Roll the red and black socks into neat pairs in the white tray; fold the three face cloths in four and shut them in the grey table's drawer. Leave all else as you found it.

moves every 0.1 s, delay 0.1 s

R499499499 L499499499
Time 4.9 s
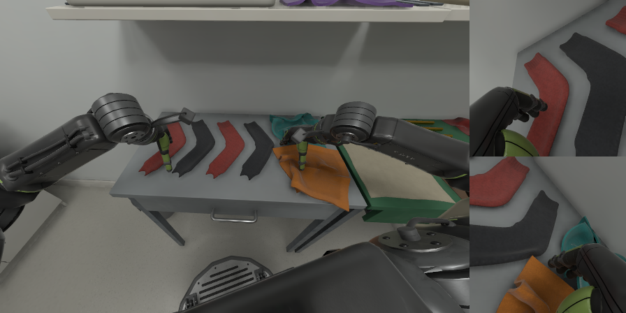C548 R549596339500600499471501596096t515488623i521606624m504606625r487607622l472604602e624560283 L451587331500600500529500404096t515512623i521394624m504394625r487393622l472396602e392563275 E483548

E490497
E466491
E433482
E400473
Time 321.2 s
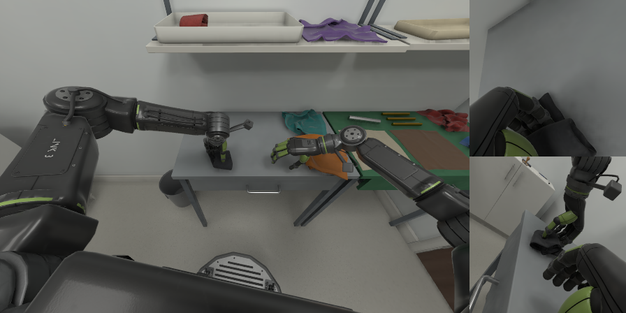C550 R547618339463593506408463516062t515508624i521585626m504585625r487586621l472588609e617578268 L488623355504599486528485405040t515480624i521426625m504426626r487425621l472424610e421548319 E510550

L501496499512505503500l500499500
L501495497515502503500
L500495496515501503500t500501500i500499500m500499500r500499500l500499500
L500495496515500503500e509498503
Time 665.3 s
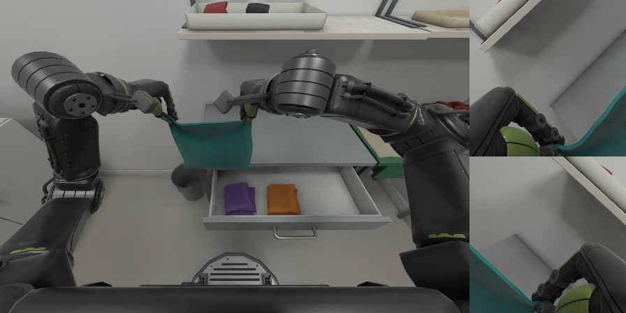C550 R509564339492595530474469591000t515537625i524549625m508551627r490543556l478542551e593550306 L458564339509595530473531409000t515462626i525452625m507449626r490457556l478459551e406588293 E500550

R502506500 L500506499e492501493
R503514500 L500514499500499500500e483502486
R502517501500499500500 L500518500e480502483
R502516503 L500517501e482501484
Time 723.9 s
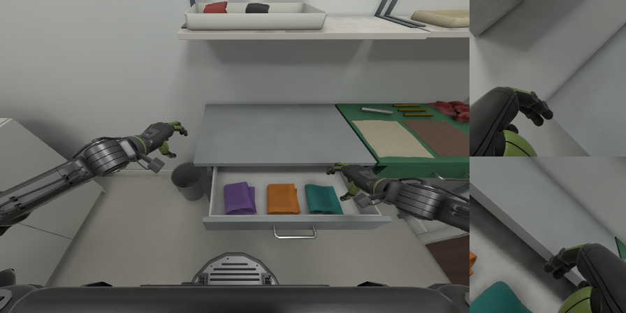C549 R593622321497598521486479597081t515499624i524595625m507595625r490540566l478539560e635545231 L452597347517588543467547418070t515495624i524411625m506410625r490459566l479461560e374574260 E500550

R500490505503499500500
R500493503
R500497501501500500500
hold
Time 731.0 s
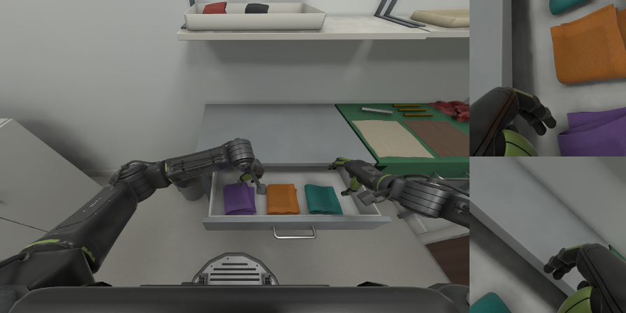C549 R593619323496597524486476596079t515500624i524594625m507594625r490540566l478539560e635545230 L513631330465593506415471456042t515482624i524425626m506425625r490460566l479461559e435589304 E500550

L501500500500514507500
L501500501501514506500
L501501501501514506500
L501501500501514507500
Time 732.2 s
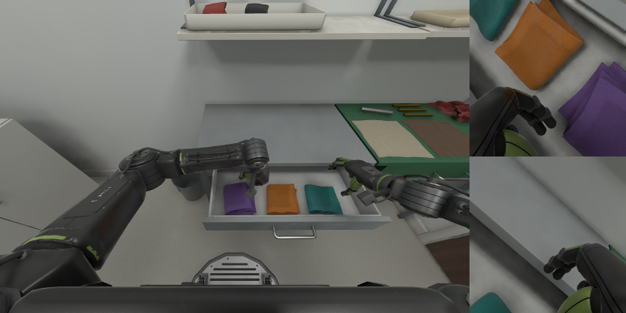C549 R593619323496597524486476596079t515500624i524594625m507594625r490540566l478539560e635545230 L514633332453581534414450500042t515482624i524425626m506425625r490460566l479461559e442583308 E500550

Lt500501500i500498500
Lt500507501i499491501m499509497
Lt500517501i496484501m499522480
Lt500524500i493476499m500529461
Lt501520499i495479498m501521455
Lt500513498i495487497m501509473
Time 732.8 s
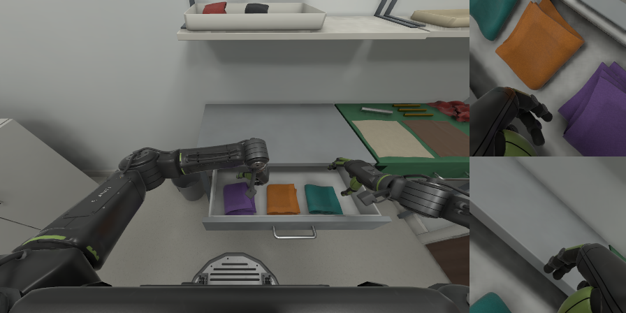C549 R593619323496597524486476596079t515500624i524594625m507594625r490540566l478539560e635545230 L514633332453581534413450500059t515501625i519403626m505452596r490460566l479461559e442583308 E500550

Lt500508498i498495498m501502490
Lm500500496
hold
hold
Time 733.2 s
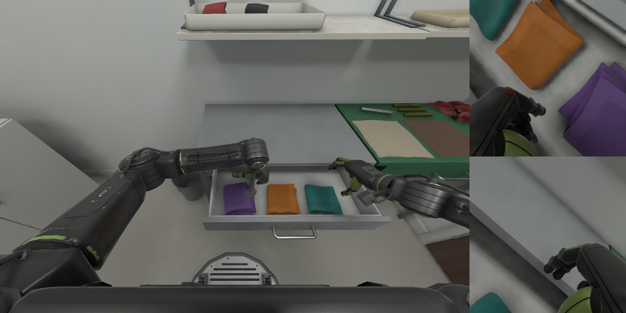C549 R593619323496597524486476596079t515500624i524594625m507594625r490540566l478539560e635545230 L514633332453581534413450500070t515512623i516399625m506456576r490460566l479461559e442583308 E500550

L499500500t500498500i499498499
L500501500500500501500t500496501i499500500
L500501501t500494502i500504501m500500499
L500501501500500501500t500496501i500499500
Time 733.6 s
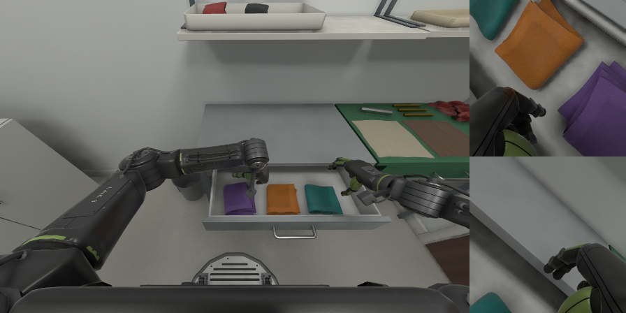C549 R593619323496597524486476596079t515500624i524594625m507594625r490540566l478539560e635545230 L514633332452581534414449500067t515510624i515400626m506456575r490460566l479461559e443583308 E500550

L500501501500500501500t500492502i500503501
L500501500501500501500t500496500i500501500
L500501500501500501500t500498501
L500501500500500501500t500496501i500506501m500500498r500500498l500500498
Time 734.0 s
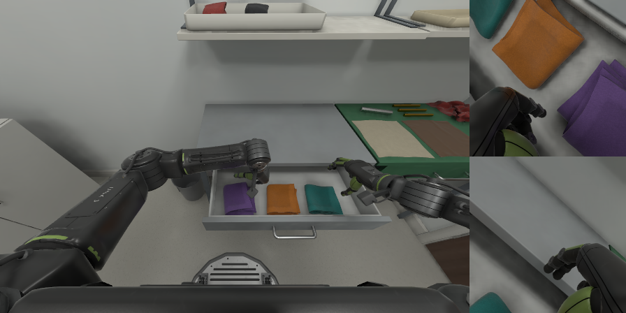C549 R593619323496597524486476596079t515500624i524594625m507594625r490540566l478539560e635545230 L514634333451580534415448499058t515503625i515404627m506456574r490460566l479461559e444583308 E500550

L500501501500500502500t500498499i500497498m500500501r500500501l499500500
L499501501t500500499i500500498r500500501l500500501
L499501501500500501500t500502499
L500502501500500501500t500498499i500503498
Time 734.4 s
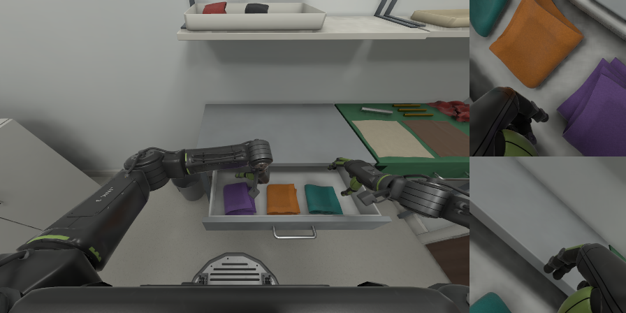C549 R593619323496597524486476596079t515500624i524594625m507594625r490540566l478539560e634545230 L515635334449579534416446499054t515501625i515408627m506456574r490460566l479461559e445583308 E500550

L500502500500500501500i500500499
L500501500500500501500i500504500
L500501500500500501500t500495500
L500502501500500501500t500496500m500500499
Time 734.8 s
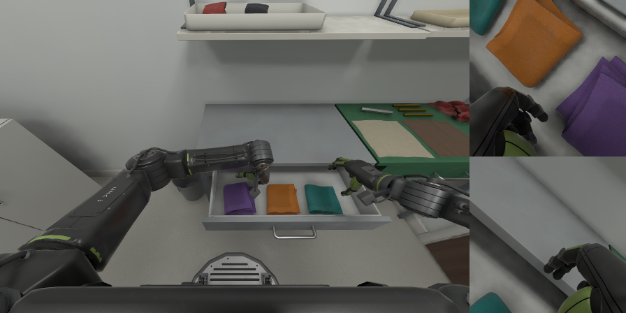C549 R593619323496597524486476596079t515500624i524594625m507594625r490540566l478539560e635545230 L515636334447578534417444499050t515498624i515411626m506456575r490460566l479461560e446583308 E500550

L499502501500500501500t500491500i500508500m500500498r500500498l500500498
L499502501t500495500i500504500m500501500r499500500l500500499
L499502501500500501500t500495500i500503500m500500501l500500501
L499503501t500496500i500503500m500500501l500500501
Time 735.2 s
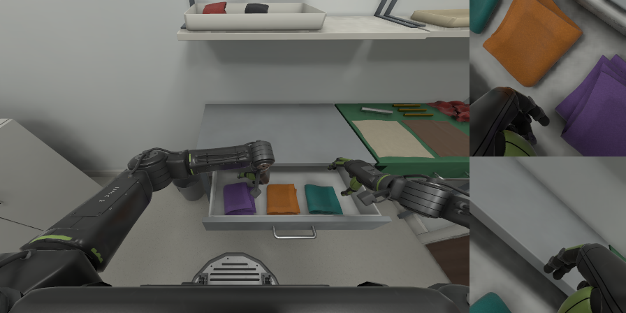C549 R593619323496597524486476596079t515500624i524594625m507594625r490540566l478539560e635545230 L515637335446577534418443499039t515491624i515417626m506457574r490460565l479461559e447583308 E500550

L499504500i500502500
L499505500t500497500i500504500m500500499r501500499
L499505501t500497500m500500499r501500500
L499505501t500497500i500504500
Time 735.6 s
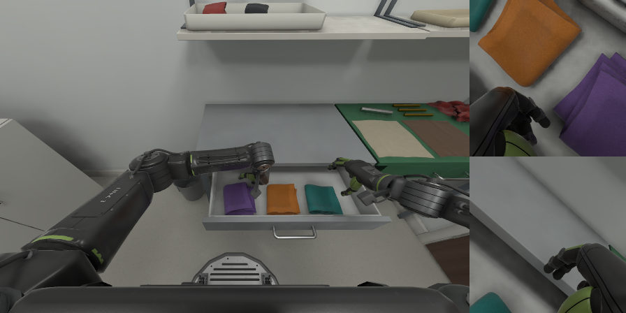C549 R593619323496597524486476596079t515500624i524594625m507594625r490540566l478539560e635545230 L515639335446577534418443499034t515487624i515420626m506456574r490460566l479461560e448584308 E500550

L498506501t500492499i500508499m500500498r500500498l500500498
L497507501t499500500i500501500m500500501r499500500l501500500
L497507500t500496500i500505500m500500501
L497506500t500502500i500499500r500500501l500500501
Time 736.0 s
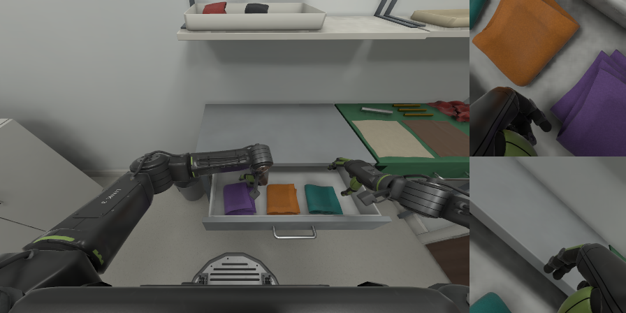C549 R593619323496597524486476596079t515500624i524594625m507594625r490540566l478539560e634545230 L514642336446577534418443499027t515483624i515425625m506457573r490460565l479461559e447585307 E500550

L498506500t500495500i500506499m500500499
L499507500t500499500i500498500m500500501
L499507499
L498507499t500501500m500500501
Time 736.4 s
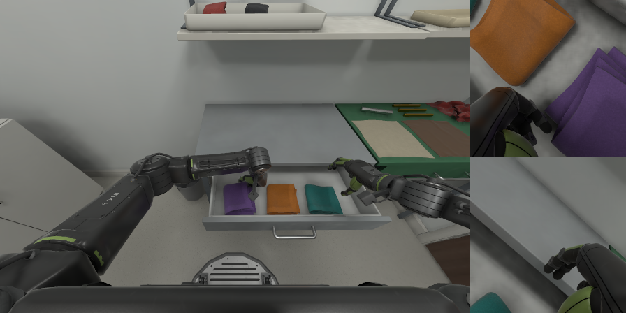C549 R593619323496597524486476596079t515500624i524594625m507594625r490540566l478539560e635545230 L514646336446577534418443499024t515481624i515427625m506457574r490460566l478461560e447587306 E500550

L495505499e498499501
L493502500
L492499500
L492499499
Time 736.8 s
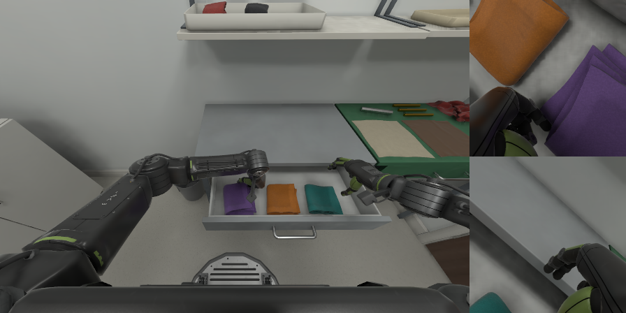C549 R593619323496597524486476596079t515500624i524594625m507594625r490540566l478539560e634545230 L512648336446577534418443499026t515481624i515424625m506457575r490460566l478461560e445587306 E500550

L492499499
L491499499t500499500i500501500
L491499499t500495499i500505499m500500499r500500499l501500499
L492499500t500500501i500501500r500499500l501500500
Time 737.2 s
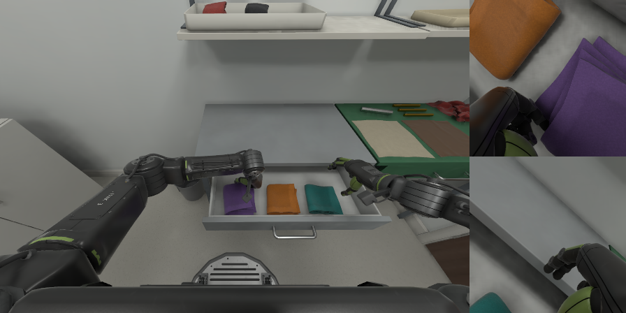C549 R593619323496597524486476596079t515500624i524594625m507594625r490540566l478539560e635545230 L508648336446577534418443499024t515480624i516426625m506457574r490460566l479461559e442587306 E500550

L494499500r500500501
Lr500500501
Lm500500501
Lt500500499
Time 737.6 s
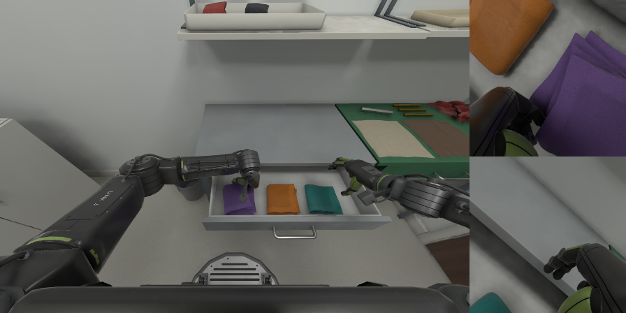C549 R593619323496597524486476596079t515500624i524594625m507594625r490540566l478539560e635545230 L507648336446577534418443499025t515481625i516426625m506457574r490460566l479461560e440587306 E500550

Lt500497499i499501500
L500499499t500492499i500505499m500500499r500500499l500500499
Lt500496500i500505500m500499500l499500500
L500499499t500497500i500504500m500500499l499500500
L501499499m500500501l500500501
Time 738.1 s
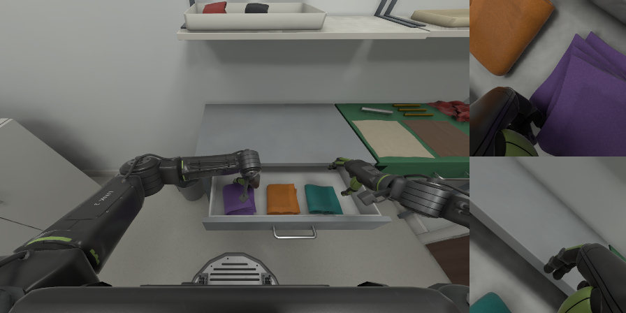C549 R593619323496597524486476596079t515500624i524594625m507594625r490540566l478539560e635545230 L507648336446577534418443499018t515476624i515430625m506456574r490460566l478461559e441587306 E500550

Lt500495499i500504499m500500499l501500500
Lt500498500i500502500m500500501r500500501
Lt500497500i500504500m500500499r499500500
Lm500500501
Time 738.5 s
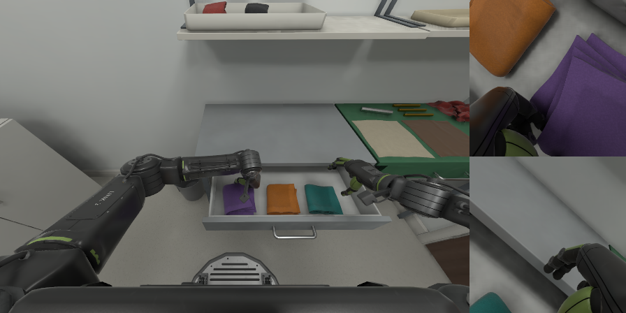C549 R593619323496597524486476596079t515500624i524594625m507594625r490540566l478539560e635545230 L507648336446577534418443499014t515473624i515432625m506457574r490460566l479461559e441587306 E500550

L500499499t500497500
L501499499t501491498i501508498m500500498r500499498l500500498
Lt501486496i502513496m500500497r501500497
L500499499i502512497m500500497l501500497
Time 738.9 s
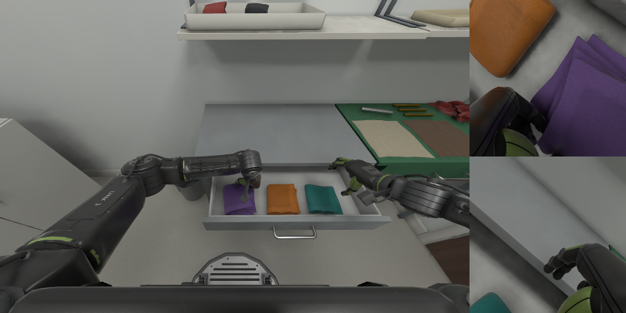C549 R593619323496597524486476596079t515500624i524594625m507594625r490540566l478539560e635545230 L508648336446577534418443499002t516465622i516440624m506457572r490460564l479461558e441587306 E500550

L500499499m500500497r500500497
L501499499t500495499i500505499m500500497r500500497l501499497
Lt500494499i500506498m500500497r500500497
L501499500m500500497r500500497l500500498
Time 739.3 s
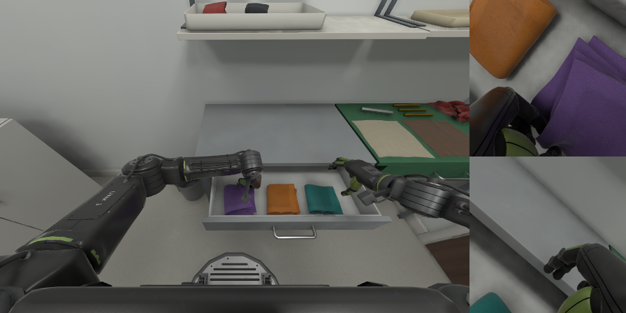C549 R593619323496597524486476596079t515500624i524594625m507594625r490540566l478539560e635545230 L508648335446577534418443499000t516462622i516444623m506457569r490460561l479460555e442587306 E500550

Lt501493498i501507498m500500497r500499497l500500498
L501499499m500500497l500500498
Li501508498m500500497r500499498l500499498
L500499499t500492498
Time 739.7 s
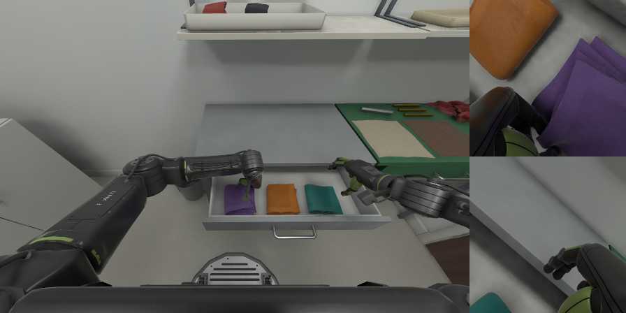C549 R593619323496597524486476596079t515500624i524594625m507594625r490540566l478539560e635545230 L509648335446577534418443499000t516462622i516444624m507456565r490459558l479460552e443587306 E500550

Lt501492498m500499498r499499498l500499499
L500499500t501491498i502509497l500499499
Lt501491497m500499499r499499499
Lr500498499
Lt500490497i501510496
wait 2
L500495498500501500500
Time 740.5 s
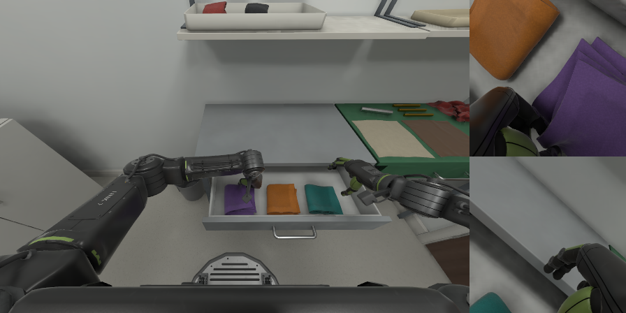C549 R593619323496597524486476596079t515500624i524594625m507594625r490540566l478539560e635545230 L509648336446577534418443499000t516461623i516443624m507455563r490457556l478458551e443587306 E500550

L501491498
L502490498500501500500i502511496
L503490497500501500500
L505491497500502500500
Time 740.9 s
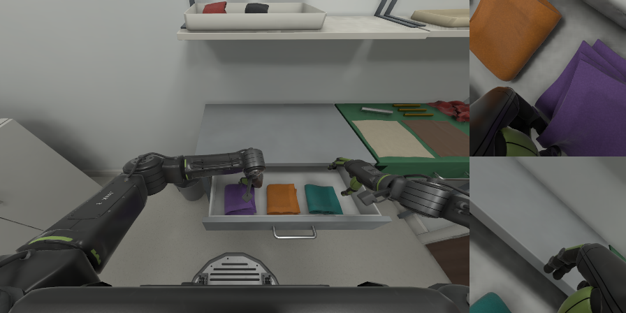C549 R593619323496597524486476596079t515500624i524594625m507594625r490540566l478539560e635545230 L510645335446577534418442501000t516461623i516443624m507455563r490457556l478458551e443585307 E500550

L506493497500503500500
L506497496500504500500
L507500496500504500500
L507503496500504500500
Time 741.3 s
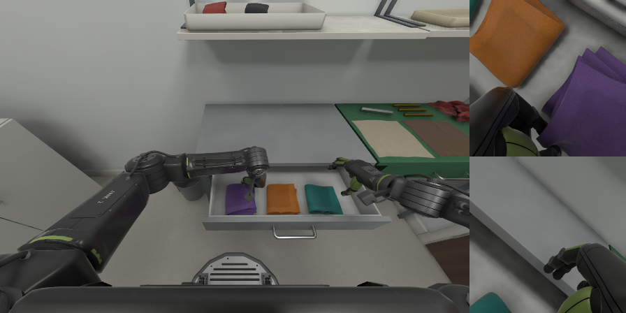C549 R593619323496597524486476596079t515500624i524594625m507594625r490540566l478539560e634545230 L513643334448577537418442505000t516460623i516443624m507455563r490457556l478458551e445585307 E500550

L506504497500504500500
L503502498
L501500499500501499500
hold
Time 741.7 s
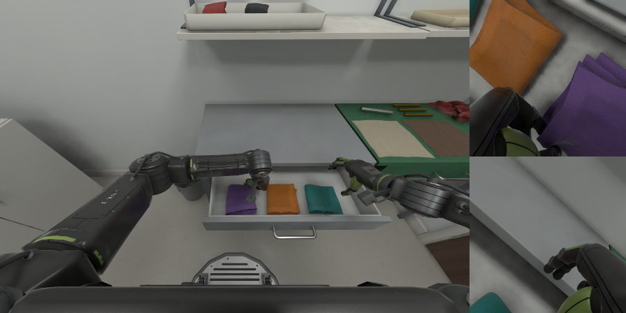C549 R593619323496597524486476596079t515500624i524594625m507594625r490540566l478539560e634545230 L515644333450577539419443508000t516460623i516443624m507455563r490457556l478458551e447585307 E500550

hold
L499501498
L500503497
L500503496500501500500
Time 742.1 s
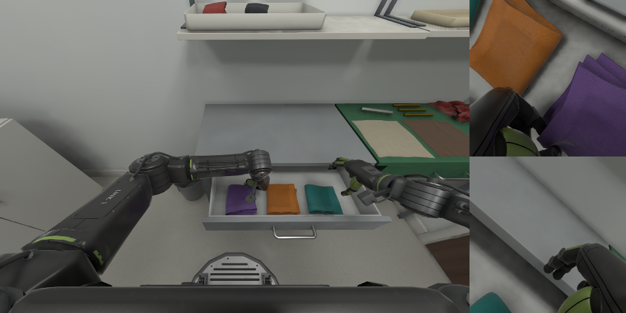C549 R593619323496597524486476596079t515500624i524594625m507594625r490540566l478539560e634545230 L515645333450577539418443508000t516460623i516443624m507455563r490457556l478458551e447586307 E500550

L500503496
L500504496500501500500
L500503496
hold
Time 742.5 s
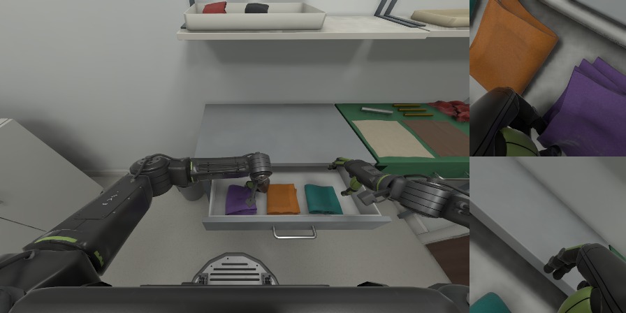C549 R593619323496597524486476596079t515500624i524594625m507594625r490540566l478539560e634545230 L516647331450577540419443510000t516460623i516443624m507455563r490457556l478458551e447587306 E500550

L499500499
hold
hold
L499499501
L500499503
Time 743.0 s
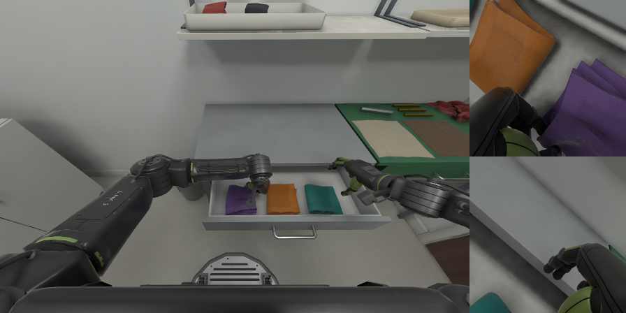C549 R593619323496597524486476596079t515500624i524594625m507594625r490540566l478539560e634545230 L516647331450577540419443510000t516460623i516443624m507455563r490457556l478458551e447587306 E500550

L500499504
L500499504
hold
hold
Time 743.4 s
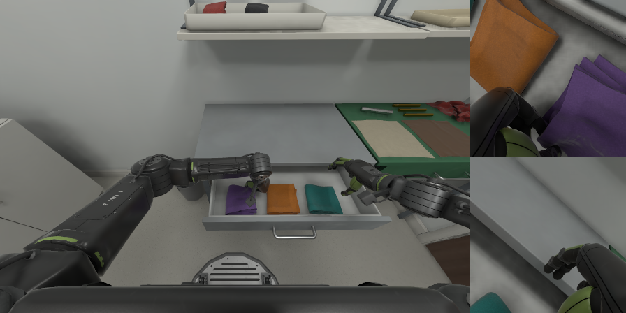C549 R593619323496597524486476596079t515500624i524594625m507594625r490540566l478539560e634545230 L516647333450577540419443510000t516460623i516443624m507455563r490457556l478458551e447587306 E500550

hold
L498498500t500492497i501510497m500500501r500500501
L496496500t500500499i500503499m500502503r500502504l501502502
L496496500t499508501i499495501m500500506r500502507l501502505
L496497500t499510501i499492501m500501506r500502508l501502508
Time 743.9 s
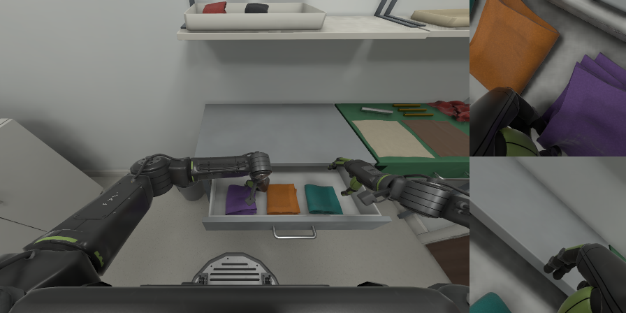C549 R593619323496597524486476596079t515500624i524594625m507594625r490540566l478539560e634545230 L515646333450577540419443510000t515463623i516443625m507457566r490458559l479460553e446586307 E500550

L497497500t500514502i499487501m500500505l500501506
L497497500t500508501i499493500r500501503
Lt500506500i500495500m499500502r500500502
Lt500502500m499500502r500500501l500500501
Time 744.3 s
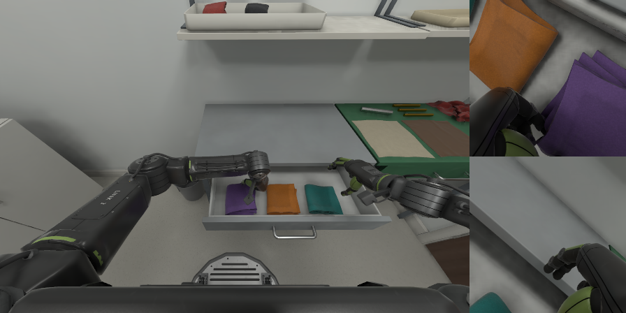C549 R593619323496597524486476596079t515500624i524594625m507594625r490540566l478539560e634545230 L514645333450577540419443510015t515474625i515432625m507457571r490460565l479461559e445586307 E500550

L499498500m500500502r500500501
Lm500500502
Lm500500502
hold
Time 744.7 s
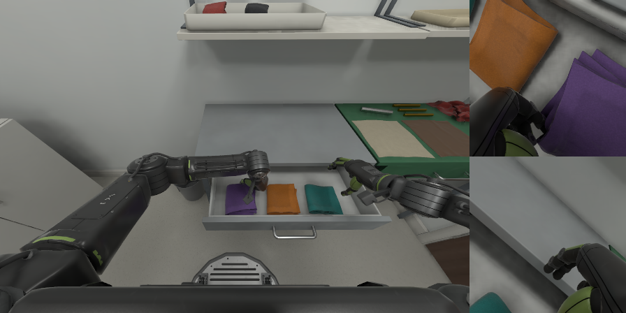C549 R593619323496597524486476596079t515500624i524594625m507594625r490540566l478539560e634545230 L514645333450577540419443510018t515476625i515431626m506457574r490460566l478461560e445586307 E500550

hold
L503499500
L507499500
L510498501
L509498501
